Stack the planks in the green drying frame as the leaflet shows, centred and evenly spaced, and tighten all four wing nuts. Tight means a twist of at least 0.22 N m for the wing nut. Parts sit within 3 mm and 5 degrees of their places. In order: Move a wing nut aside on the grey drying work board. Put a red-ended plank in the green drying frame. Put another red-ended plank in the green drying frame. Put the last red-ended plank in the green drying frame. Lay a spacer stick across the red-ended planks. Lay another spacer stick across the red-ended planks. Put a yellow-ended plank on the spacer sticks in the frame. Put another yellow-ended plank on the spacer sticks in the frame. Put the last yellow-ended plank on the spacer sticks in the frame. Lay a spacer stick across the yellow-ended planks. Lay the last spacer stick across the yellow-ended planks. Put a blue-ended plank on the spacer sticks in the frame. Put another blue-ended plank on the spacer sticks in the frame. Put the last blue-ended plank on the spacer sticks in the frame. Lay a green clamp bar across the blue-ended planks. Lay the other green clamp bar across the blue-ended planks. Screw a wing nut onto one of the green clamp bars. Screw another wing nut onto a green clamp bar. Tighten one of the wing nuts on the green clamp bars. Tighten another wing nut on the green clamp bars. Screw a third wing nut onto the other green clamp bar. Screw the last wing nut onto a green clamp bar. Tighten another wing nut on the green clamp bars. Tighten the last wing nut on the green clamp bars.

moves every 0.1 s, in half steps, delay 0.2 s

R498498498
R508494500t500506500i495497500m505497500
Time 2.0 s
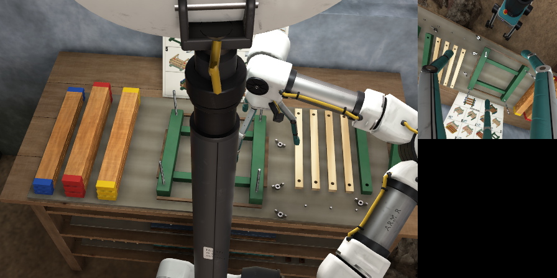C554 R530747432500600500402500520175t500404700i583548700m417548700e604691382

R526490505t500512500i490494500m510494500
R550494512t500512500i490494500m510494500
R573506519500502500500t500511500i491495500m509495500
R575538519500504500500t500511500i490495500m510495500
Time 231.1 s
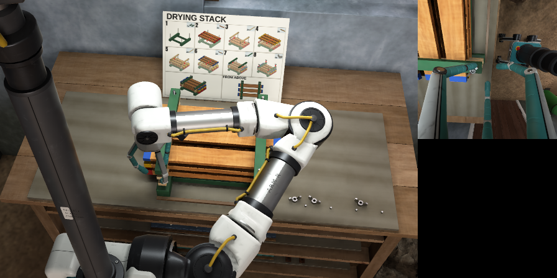C554 R461780427500600500446500416052t500464700i527516700m473516699e551714413

R464498526500496500500t500506499
R475498537t500505499
R494498544500496500500
R515500540500496500500
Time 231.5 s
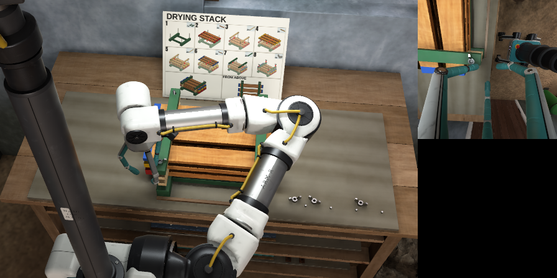C554 R455780428500600500448500415047t500472699i527516700m473516699e545713417

R533498527500496500500t500496501
R543498510502496500500t500494501
R541498491502496500500t500493502
R536500474t500494501
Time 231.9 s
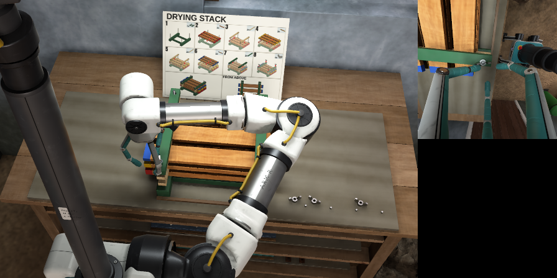C554 R458781435500600499450500414046t500474698i527516700m473516699e546715417

R521500460500496500500t500495501
R506500454
R486498456
R468498466498498498500t500503500
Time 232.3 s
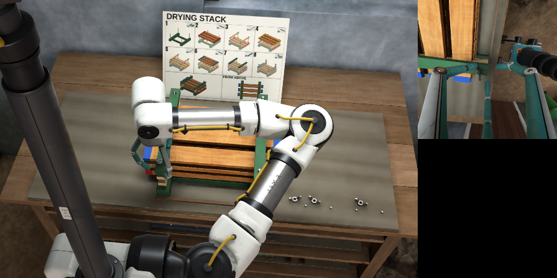C554 R464781431499600500452500412052t500465700i527516700m473516699e553716412

R456500480498496498500t500505499e471488520
R452500500500496500500t500506499
R459498519500496500500t500507499
R470498532t500506499
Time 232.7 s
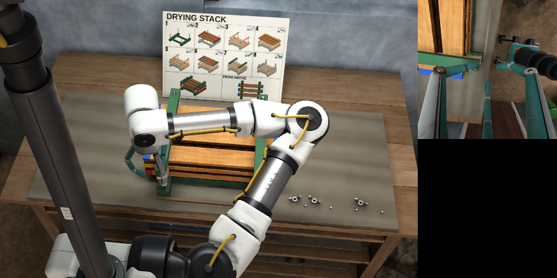C554 R459781426500600500453500412052t500464700i527516700m473516699e550715414

R484498542500496500500
R504500543500496500500
R526498534502496500500t500497501
R538498519502496502500t500495501
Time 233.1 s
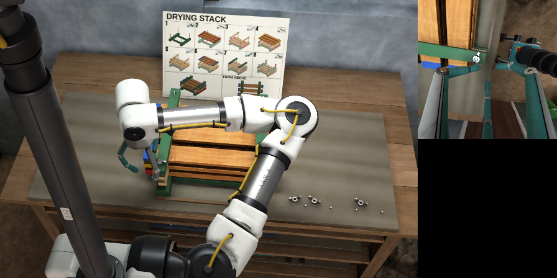C554 R455781431501600499455500411046t500474698i527516700m473516699e544715417

R542498500t500494501
R541498483500496500500t500494501
R529498467t500494501
R514500455500496498500
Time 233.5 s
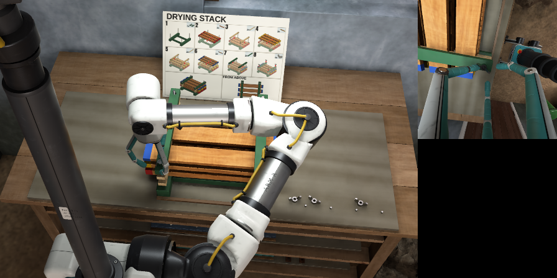C554 R461781434499600500457500410048t500471699i527516700m473516699e549716415

R494500455
R477500461500496500500
R461498475t500504500
R453498490498496500500
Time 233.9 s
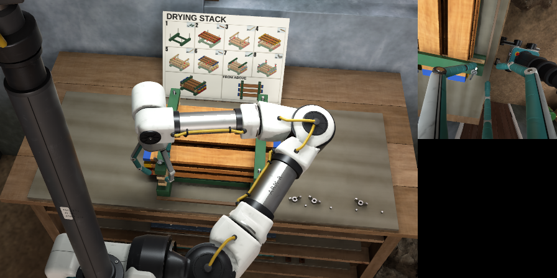C554 R464781428500600501459501409053t500463700i527516700m473516699e553717412

R454498510t500506499e465492522
R460498527500496500500t500506499
R477498539
R494500544500494500500t500502500
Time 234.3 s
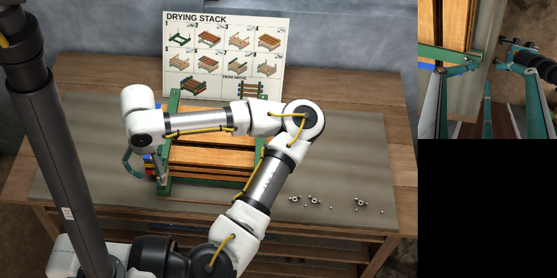C554 R458781426501600500460500408050t500467700i527516700m473516699e548715416

R517500539t500498500
R533500527500496500500t500495501
R541498508502496500500t500494501
R544498490t500494501
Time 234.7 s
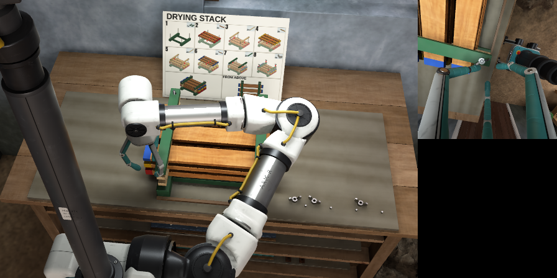C554 R457781433500600499463499407046t500474699i527516700m473516699e545716417

R534498472502496500500t500494501
R521498460
R502498456500498500500
R483498457498498500500
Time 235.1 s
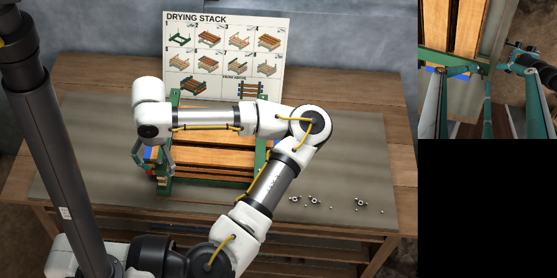C554 R464781432500600500465500406051t500466700i527516700m473516699e552717413

R468500468498496500500t500503499
R458500482t500505499
R454498500500496500500t500507499
R455498518500496500500t500507499
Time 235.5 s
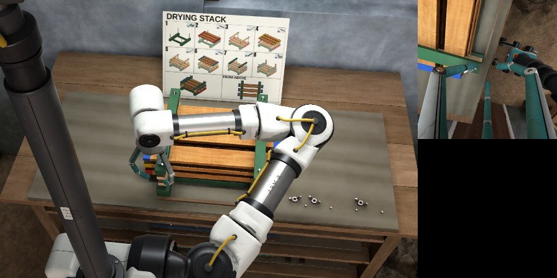C554 R462782426500600500466500406053t500463700i527516700m473516699e552717413

R467498534500496500500e476500515
R484500542500496500500e493502505
R509498541500496500500
R526498534500496500500t500495501
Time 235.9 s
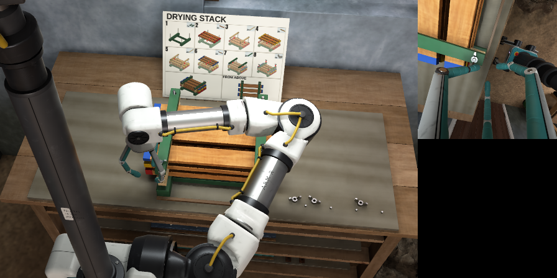C554 R456782429500600500468500405046t500473698i527516700m473516699e546716417

R538498517502496500500t500494501
R544498500502496500500t500493501
R539500479502496500500t500494501
R531498468
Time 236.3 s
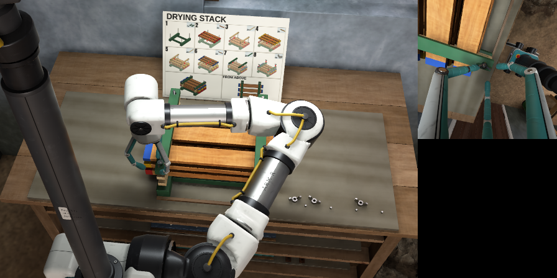C554 R460782434500600500471500404048t500471699i527516700m473516699e548717416

R518498472500498500500
R506494485t500501500
R499482494t500503500
R494472499t500504500
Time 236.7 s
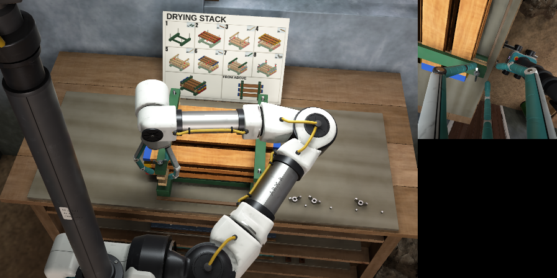C554 R466782430500600500472500404053t500464700i527516700m473516699e555718411

R490470517t500505499
R483478534t500505499
R486490532
R491496519
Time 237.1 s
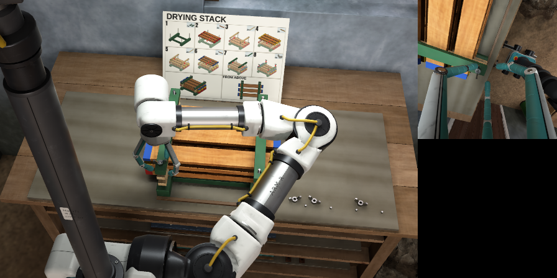C554 R465778432500600500472500404050t500468700i527516700m473516699e554716411

hold
Rt500499500
hold
hold
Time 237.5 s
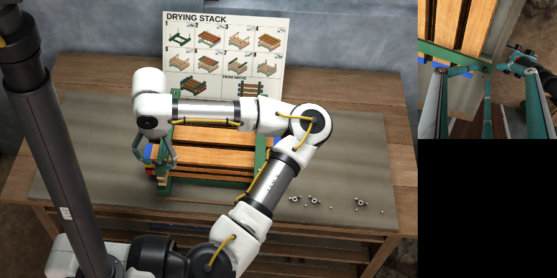C554 R464777435500600500472500404049t500469699i527516700m473516699e552716413

hold
R515488496t500505500i496498500m504497500
R535480495t500510500m508495500
R570474493500496500500t500505500i496497500m504497500e559498451
R596478489500490500500t500505500i496497500m504498500e576500431
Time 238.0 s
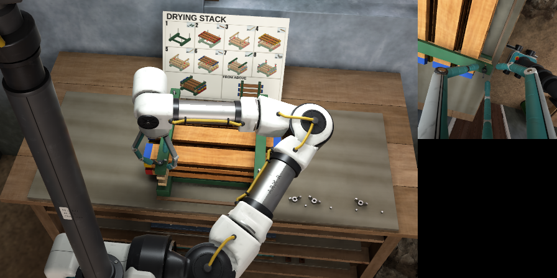C554 R465776435500600500472500404045t500471699i525515700m475515699e552716413

R617482487500486500500i496498500m502499500
R627488487500484500500i497499499m503498499
R633492485500484498500t500507498i492496497m509495497
R633494487498484498500t500501500i498499500m501499500
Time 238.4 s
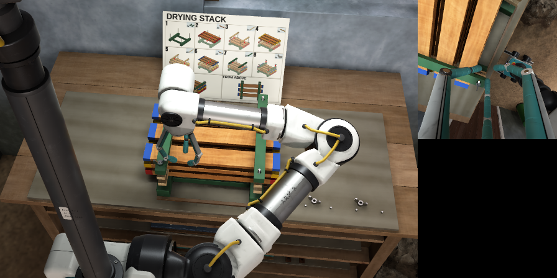C554 R483773434499600500478500402032t500478699i520512699m481511699e565716402

R633494487498486498500t500504499i494497499m505497499
R631498487500486498500t500496501i503502502m496502502
R633502487500486498500e557522389
R631506485500484498500t500497501
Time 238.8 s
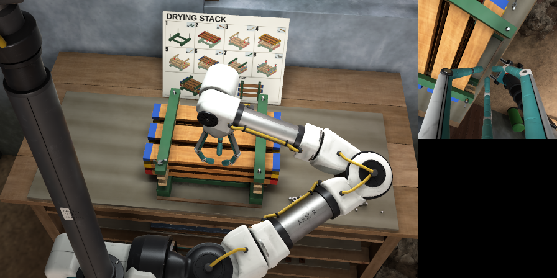C554 R507772432499600500487500401022t500482699i515509698m485508698e579721384

R631516485500484498500
R629526487500484498500
R625542488500486498500
R617556487500486498500
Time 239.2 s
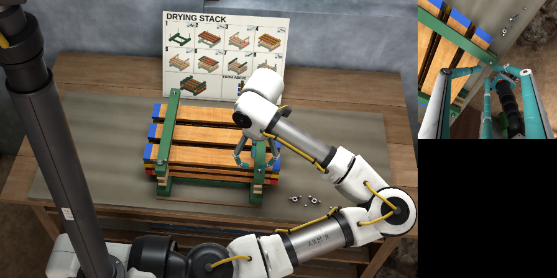C554 R531774430499600500497500400029t500479699i518511700m482510699e588725365

R603576487500484498500
R590592490500484498500
R570606493500484498500
R549612494500486498500
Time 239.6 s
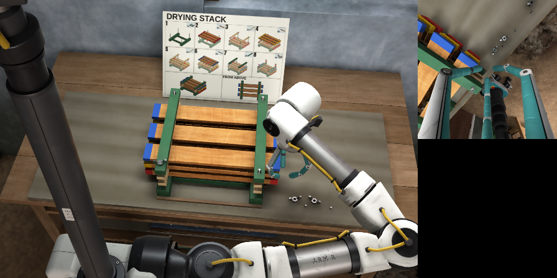C554 R552785428499600500506500400029t500479699i518511700m482510699e592730349

R529606496502488498500
R515592496502492498500
R504568497502494498500
R500548498
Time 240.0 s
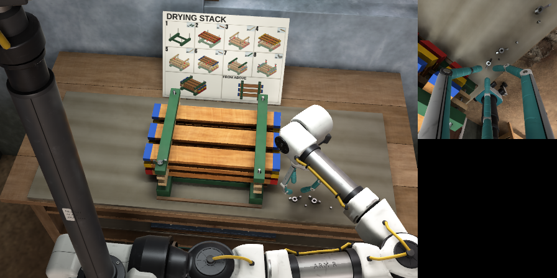C554 R560805427500600499515499401029t500479699i518511700m482510699e593734342

R498524498
hold
hold
hold
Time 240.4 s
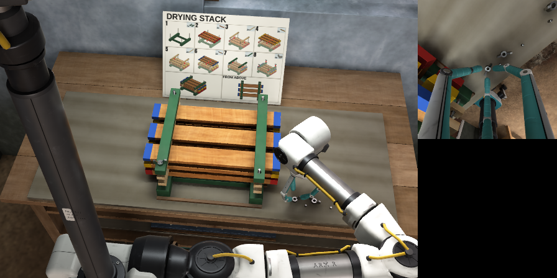C554 R561814427500600500517500401029t500479699i518511700m482510699e593735341

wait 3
R498508498
R500518498
R500526498500502500500
R500524498
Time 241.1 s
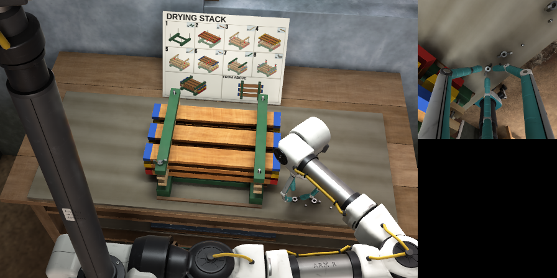C554 R561814427500600500516500401029t500479699i518511700m482510699e593736341

R500520498
R498514498
hold
hold
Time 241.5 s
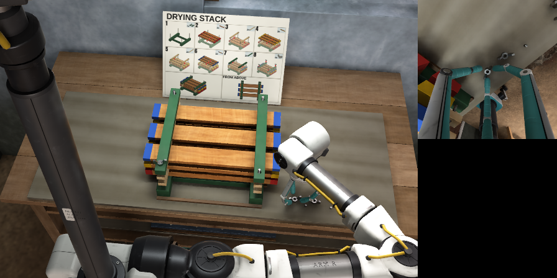C554 R562819427500600500516500401029t500479699i518511700m482510699e593736341

hold
Rt500503500i498498500m502499500
Rt500505500i496497500m504498500
Rt500505500i496497500
Rt500505500i496498500m504498500
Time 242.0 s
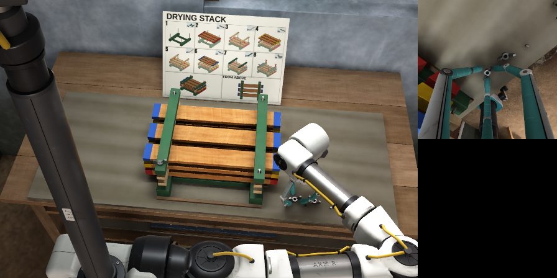C554 R562820427500600500516500401027t500480699i517510700m483510699e593736341

Rt500505500i496498500m504498500
Rt500505500i495498500m504497500
Rt500501500i495497500m504497500
R498498498i500499500m505497500
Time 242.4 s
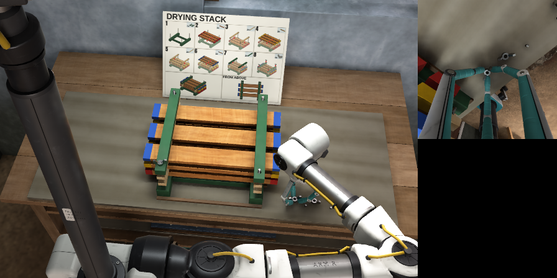C554 R562820427500600500516500401015t500486700i512507700m488508700e593736341

Rt500504498i496497498m504497498
Rt500510497i492494496m508495496
Rt500514495i486491494m512493494
Ri486491494m512492495
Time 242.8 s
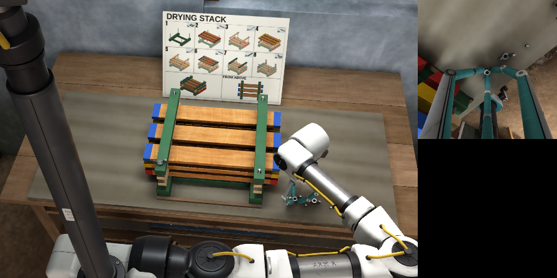C554 R562820427500600500516500401013t500487699i511507700m490506700e593736341

Rt500512496
Rt500509497i488491495m509493496
Rt500507498i491492496m507495497
hold
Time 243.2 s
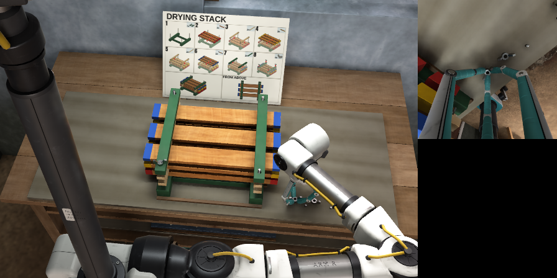C554 R562820427500600500516500401010t500489699i510507699m491506699e593736341

Rt500508498
Ri491492496
R498494500
R498482500
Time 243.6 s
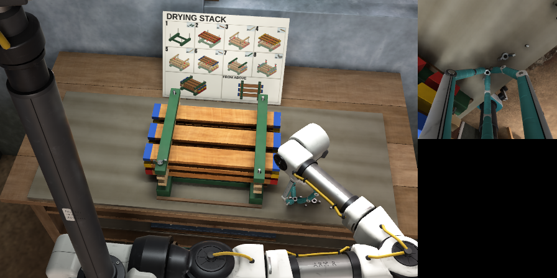C554 R562820427500600500516500401011t500488699i510507699m490506699e593736341

R498466500
R496440499
R494416501
R489392507
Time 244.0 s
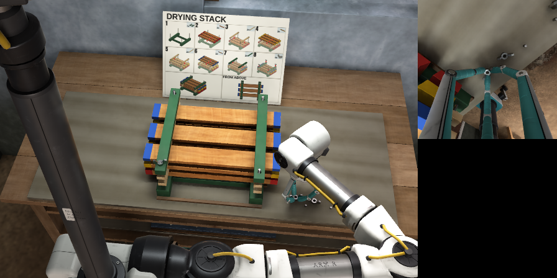C554 R562816427500600500516500401011t500488699i510507699m490506699e593736341

R482380512i491491496e501480520
R473374519e497476538
R464374528
R451382536
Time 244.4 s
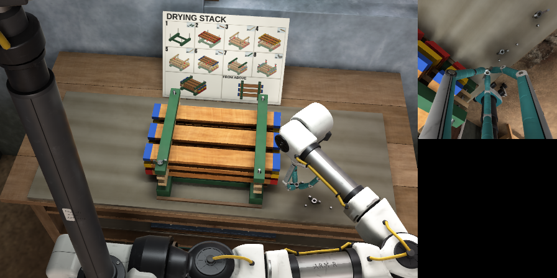C554 R560798428500600500516500401011t500488699i511507699m490506699e593734342

R442390545
R430402553
R421414562
R412430569e464464606
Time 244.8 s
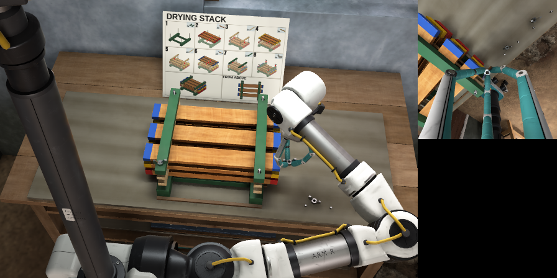C554 R552778435500600500516500401011t500488699i511507699m491506699e591729354

R407442574
R403456576
R401468580t500509497i491491496m506496498e445460598
R398480581e439462593
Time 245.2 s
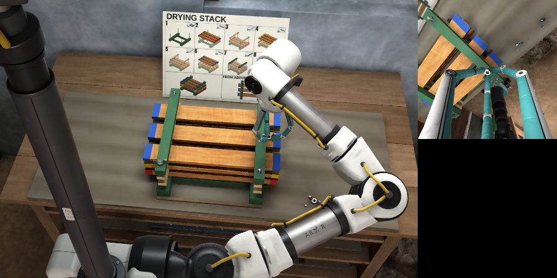C554 R537766448500600500516500401011t500488700i511507699m491506699e585723373

R398488581e434466590
R396494581e430478588
R396496581e424466583
R398498583e419466578
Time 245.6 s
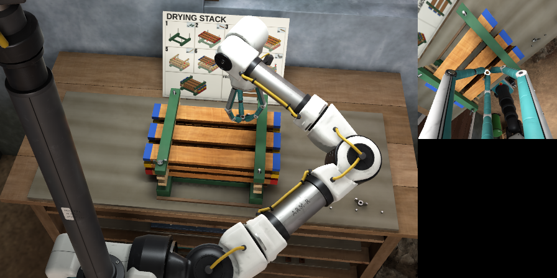C554 R519763463500600499516499401011t500488699i511507699m490506699e574716391

R398498581t500510497i490490496e415472576
R398500581t500511496i489489495m508494497
R396502581m509494496
R398506581
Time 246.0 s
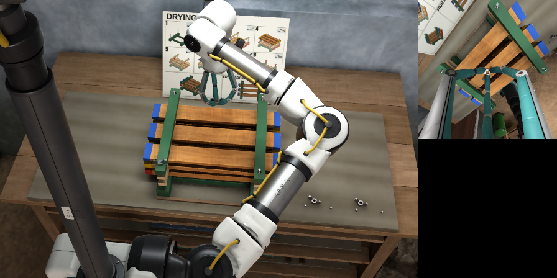C554 R501763478500600499516499401011t500488699i511506700m490506699e558710406

R399508579
R405512574m508494497e392506554
R412518567t500512496i487488494m509493496e395504545
R430522555
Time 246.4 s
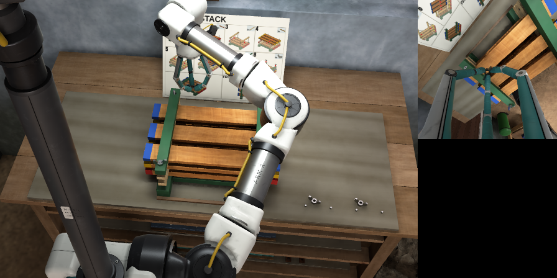C554 R484764493500600499516499401010t500488699i511506700m491506699e539710419

R444524543
R464524528
R478522515
R491514507
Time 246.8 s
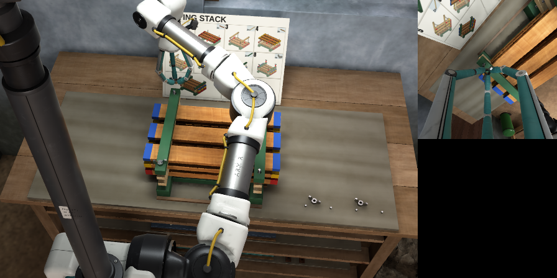C554 R471769503500600499516499401010t500488699i511506699m491506699e522711426

R494506499
R496500497
hold
hold
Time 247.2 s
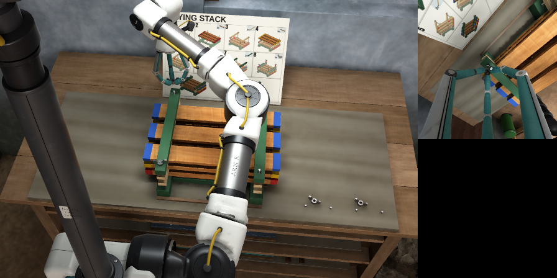C554 R470771504500600500516500401010t500488699i511506699m491506699e519713427

hold
Rt501512496m508494497
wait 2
R499508496503500496500
R497520496503500494500
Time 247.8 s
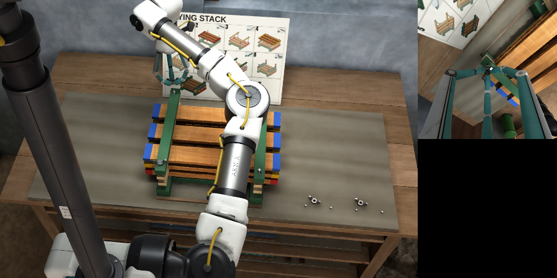C554 R470772504500600500516500401010t500488699i511506699m491506699e519713427

R497532494503500492500
R499534496
R499528496
R498520498
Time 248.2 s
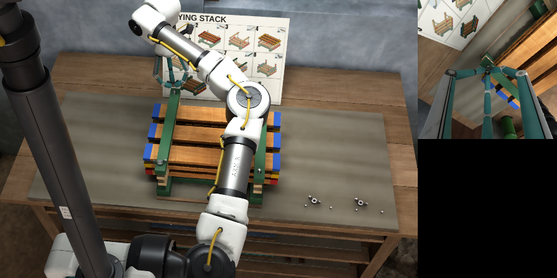C554 R470775504503600501516501401010t500488699i511506699m491506699e520714428

R496514497
R496510497
R498510498
R498508498
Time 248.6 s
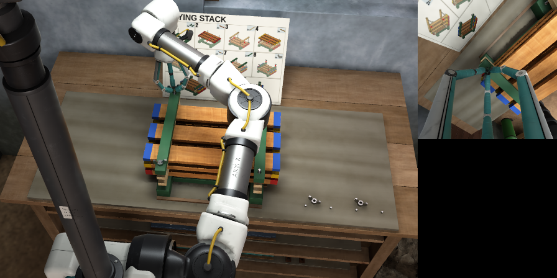C554 R470779504504600501516501401010t500488699i511506699m491506699e520717428

R498508498
R498506498
hold
hold
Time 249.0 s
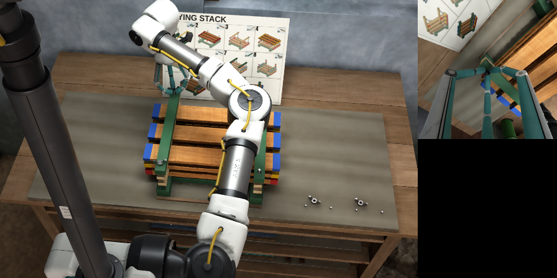C554 R470781504504600501516501401010t500488699i511506699m491506699e521718428

R498498498
Rt501512496i487488493m507494497
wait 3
R499496496t500506498i493494497m503497499
R499496494500500502500t500499500i500500501m500500501
R501494492i501500500m499501500
R501492490499500504500t500499500i501501500m499501500
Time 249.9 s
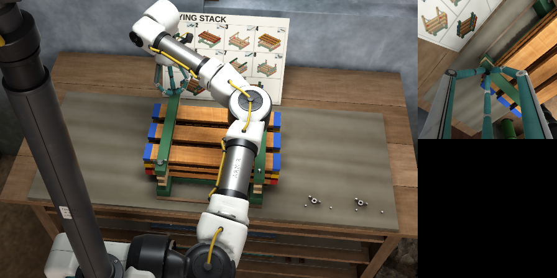C554 R470782504504600501516501401011t500488699i510506699m490506699e521718428

R501490490t500499499i502501499m498501499
R502490488498500502500t500500499i503502500m497502500
R501490490498500502500t500495499i507504500m492504500e502494498
R504490488t500489499i511507500m488507500
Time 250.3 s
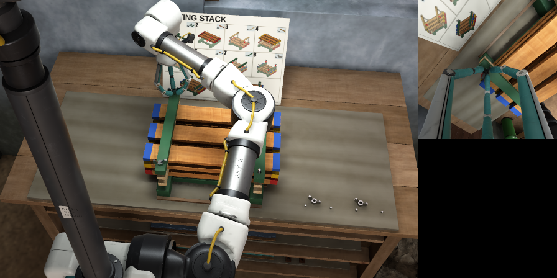C554 R470781503502600501516501401016t500483700i512507699m489507699e523718427

R516492488500500502500t500485499i512507500m487507500
R528494486t500489500i509505500
R531498476500498502500t500497500
R525500465t500502500
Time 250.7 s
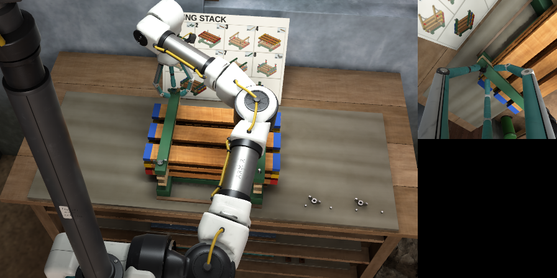C554 R471780501501600500516500401042t500470699i523514699m477513699e525717427

R506498456
R490498456
R470498464t500504500
R459498476498498500500t500505500e485494504
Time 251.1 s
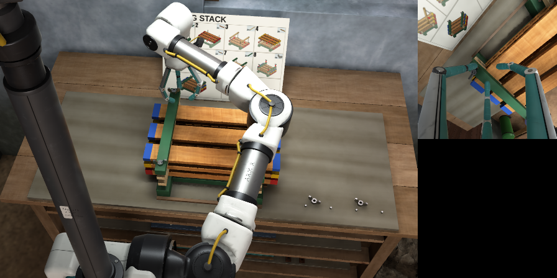C554 R476780496500600500516501401052t500465699i527516699m473515699e533718424

R452498496t500506500
R454498512500496500500t500505500
R462500527
R477500539
